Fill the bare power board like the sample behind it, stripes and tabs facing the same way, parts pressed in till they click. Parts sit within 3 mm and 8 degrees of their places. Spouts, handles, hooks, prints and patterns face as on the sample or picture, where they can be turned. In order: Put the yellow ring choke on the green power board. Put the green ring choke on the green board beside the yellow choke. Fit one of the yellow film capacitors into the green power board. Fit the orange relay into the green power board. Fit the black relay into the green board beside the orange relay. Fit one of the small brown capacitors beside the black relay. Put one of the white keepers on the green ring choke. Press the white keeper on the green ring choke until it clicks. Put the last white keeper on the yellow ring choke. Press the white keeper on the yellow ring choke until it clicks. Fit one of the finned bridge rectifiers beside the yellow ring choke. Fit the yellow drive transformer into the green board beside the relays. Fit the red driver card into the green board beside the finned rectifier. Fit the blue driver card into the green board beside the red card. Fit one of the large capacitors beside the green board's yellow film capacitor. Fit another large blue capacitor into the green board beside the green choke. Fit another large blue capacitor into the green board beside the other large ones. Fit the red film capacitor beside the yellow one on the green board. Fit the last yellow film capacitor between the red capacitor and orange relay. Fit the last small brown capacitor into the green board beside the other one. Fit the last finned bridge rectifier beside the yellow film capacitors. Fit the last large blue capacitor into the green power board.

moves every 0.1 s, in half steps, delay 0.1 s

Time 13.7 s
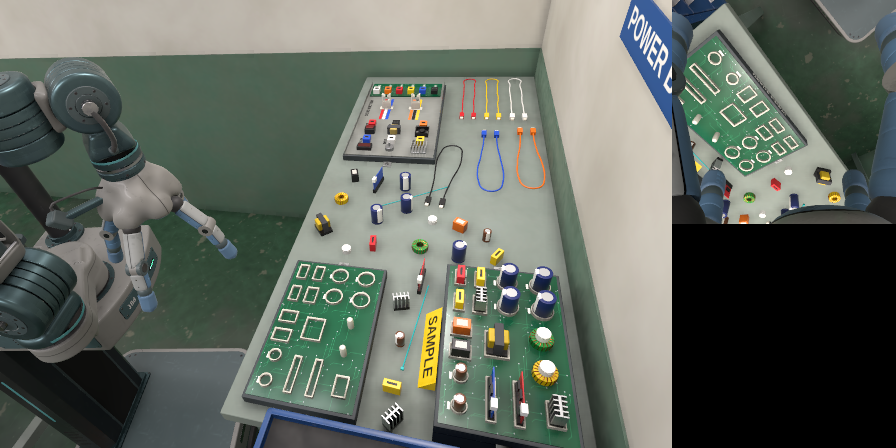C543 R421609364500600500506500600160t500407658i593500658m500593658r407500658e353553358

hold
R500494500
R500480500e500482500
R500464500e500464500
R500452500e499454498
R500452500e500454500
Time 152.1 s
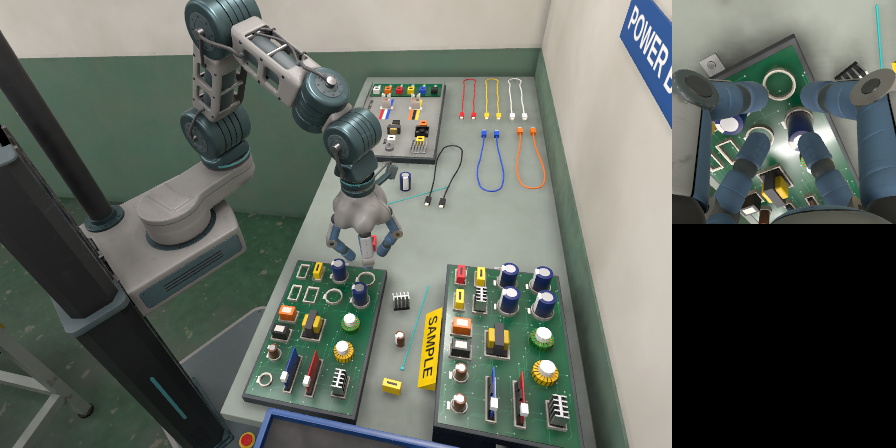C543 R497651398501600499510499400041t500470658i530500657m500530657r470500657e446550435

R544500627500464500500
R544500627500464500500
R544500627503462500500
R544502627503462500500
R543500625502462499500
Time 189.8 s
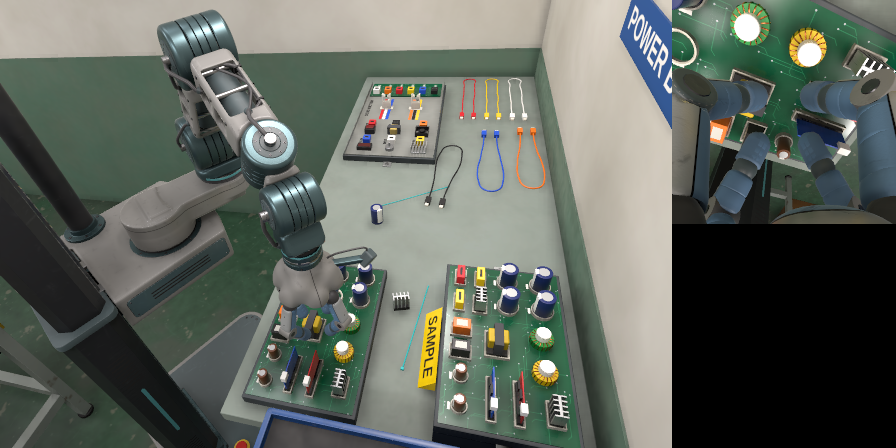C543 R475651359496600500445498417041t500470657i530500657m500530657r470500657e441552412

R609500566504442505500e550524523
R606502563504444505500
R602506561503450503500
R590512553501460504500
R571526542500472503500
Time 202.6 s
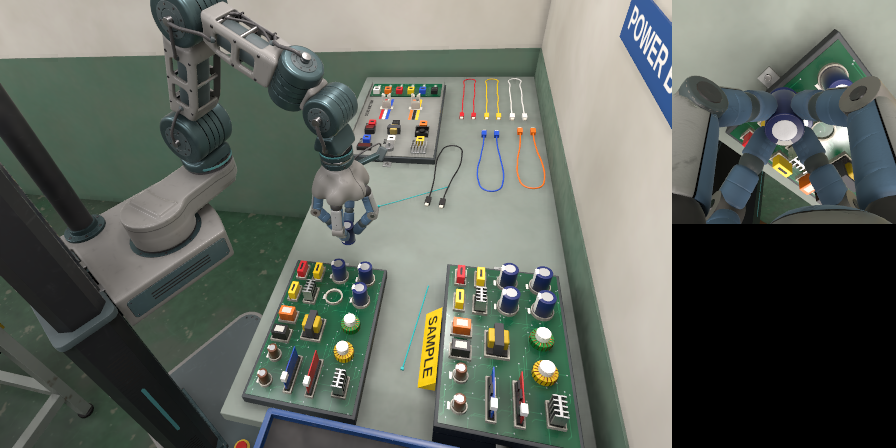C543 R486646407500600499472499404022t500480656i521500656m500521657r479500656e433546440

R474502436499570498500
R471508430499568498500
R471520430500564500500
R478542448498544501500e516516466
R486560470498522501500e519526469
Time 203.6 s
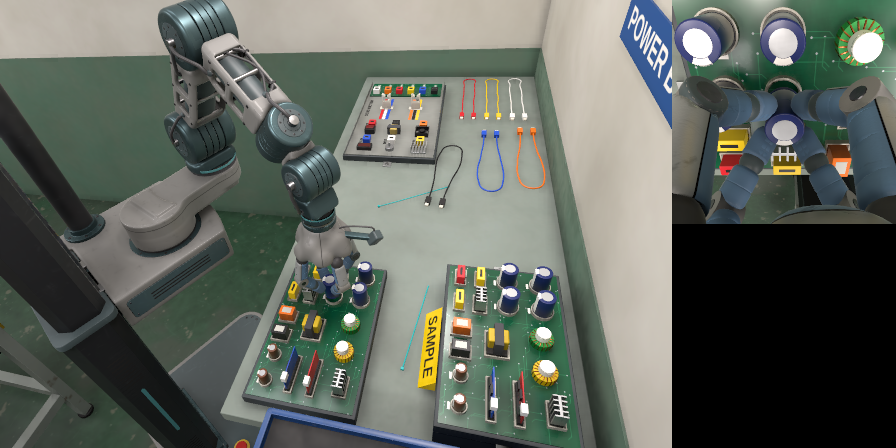C543 R477660385499600500414499449022t500480656i521500656m500521657r479500656e438550426

hold
R502504499
R502508499t500525485m500459469
R502510499
R501508502
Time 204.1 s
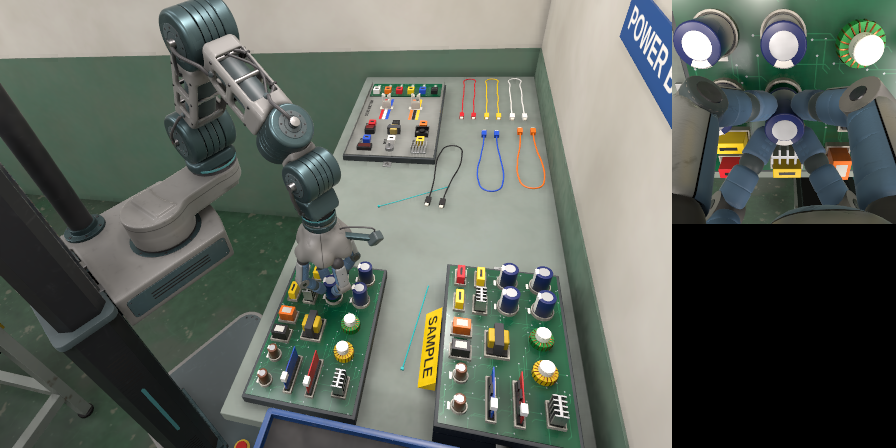C543 R477661385499600499414499449022t500480656i521500656m500521657r479500656e438551426

R501508502
R500510500
R500512500500502500500
R500512500
R500512500
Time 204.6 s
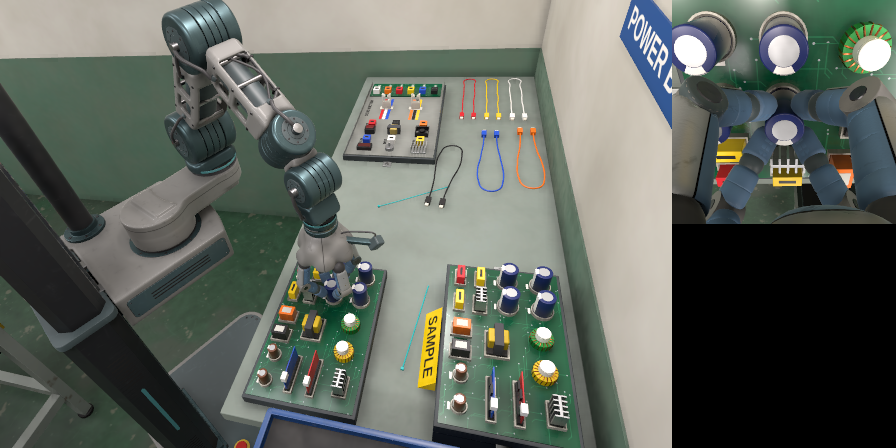C543 R477663385499600499414499449022t500480656i521500656m500521656r479500656e439552425

R500518500
R500522500
R500524500t500526484i461500470m500460470r539500471
R500524500
hold
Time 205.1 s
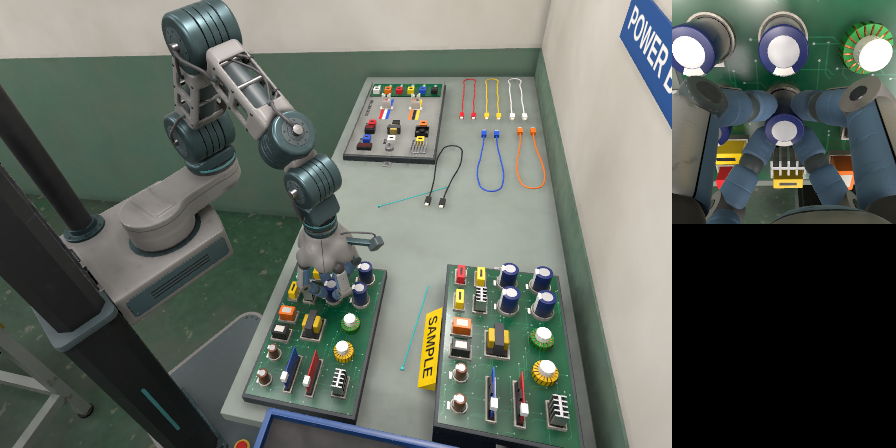C543 R477664385499600499414499449022t500480655i521500656m500521656r479500656e440552425

R500518500
R500512500
R500506500
R500500500
hold
hold
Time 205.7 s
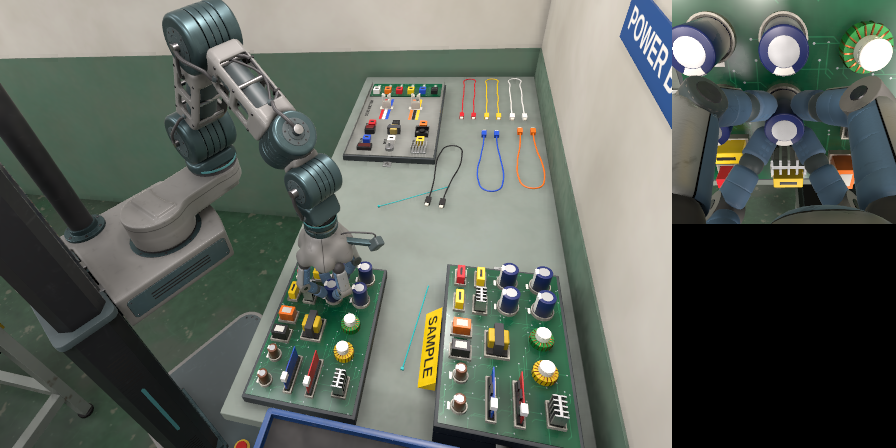C543 R477664385499600499414499450022t500480655i521500656m500521656r479500656e439552425

R500500500t500520489i469500480m500468479r531500480
R500498500t500507497i489500495m500488495r511500495
Rt500499500i501500500m500501500r499500500
R500494500t500497500i503500500m500503500r497500500
R500476500t500495500i504500500m500505500r495500500
R498454501500498500500t500484500i516500500m500517499r484500500
R499426511500494500500t500485501m500516500r485500501
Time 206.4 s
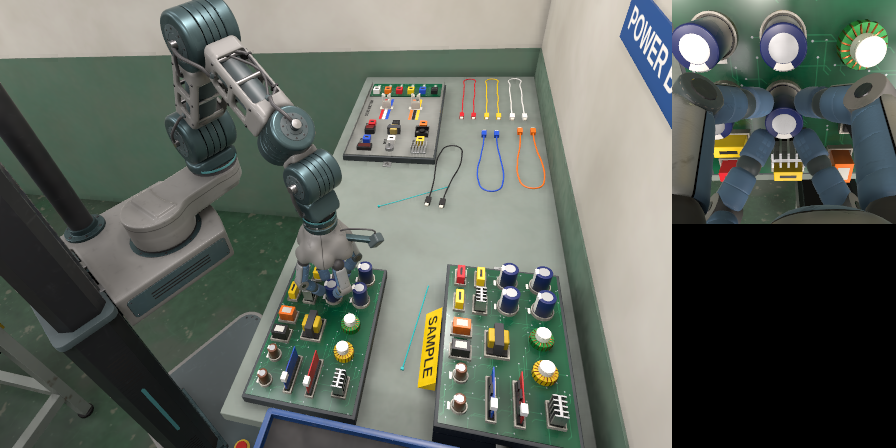C543 R477660385499600499414499449032t500474656i525500656m500526657r475500656e439551426

R499408524500488500500i512500501m500511501
R496408552500472500500t500496501m500504501
R494422578501456502500
R492452592501442502500
R494478593501434502500
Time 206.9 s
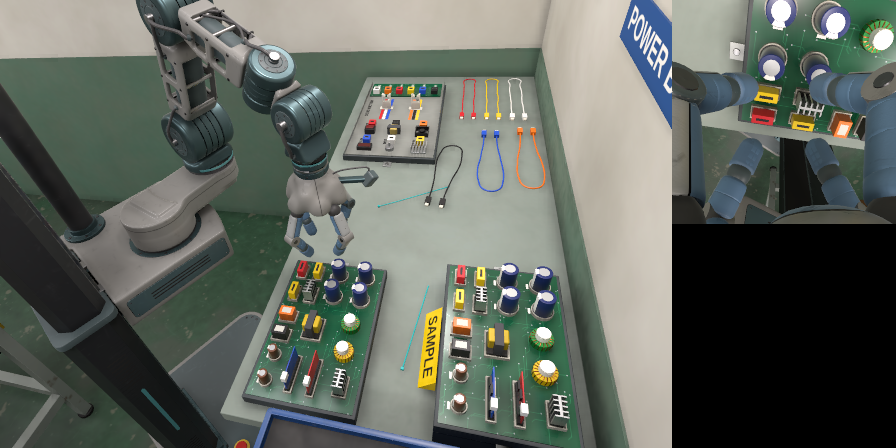C543 R476639398500600499429499429060t500461657i539500657m500539658r461500657e427544439

R494494590503436500500
R493498583503442500500
R494500575502450499500
R495500566500460500500
R496500552501472502500
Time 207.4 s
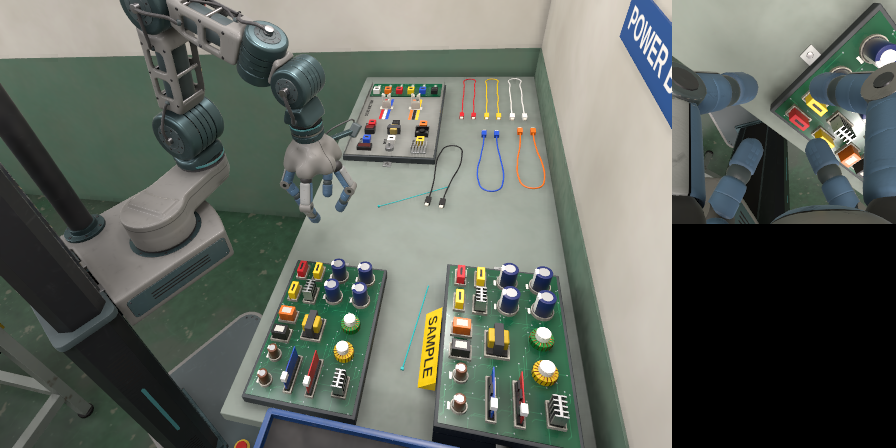C543 R475637420501600499475499403060t500460657i539500657m500539658r461500657e417542450

R498502535501482502500
R500502518
hold
hold
hold
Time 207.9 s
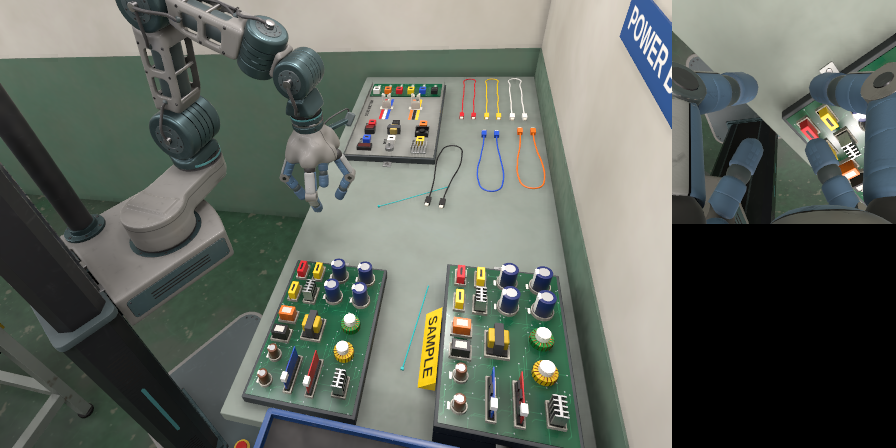C543 R474637427500600499486499401060t500460657i539500657m500539658r461500657e414541453

hold
hold
hold
hold
hold
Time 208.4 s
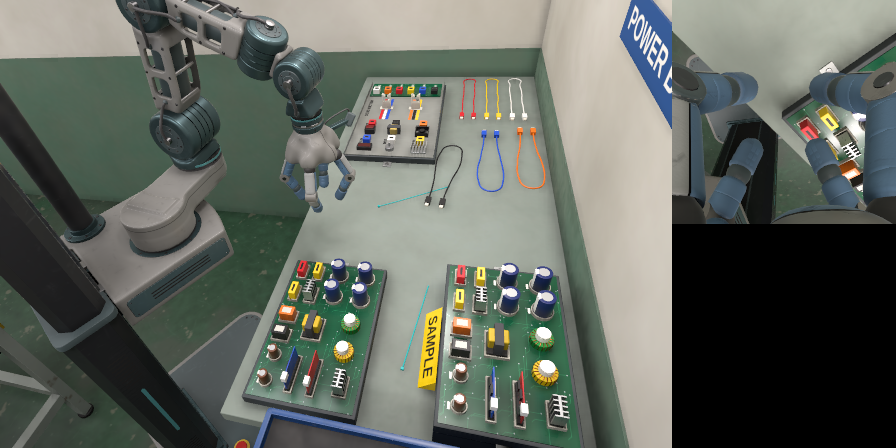C543 R474637427500600500486500401060t500460657i539500657m500539658r461500657e414541453

hold
hold
hold
hold
hold
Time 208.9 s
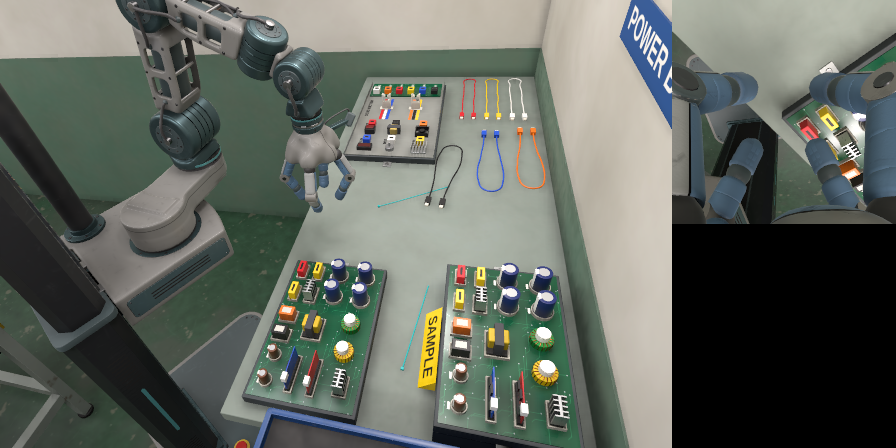C543 R474637427500600500486500401060t500460657i539500657m500539658r461500657e414541453

done
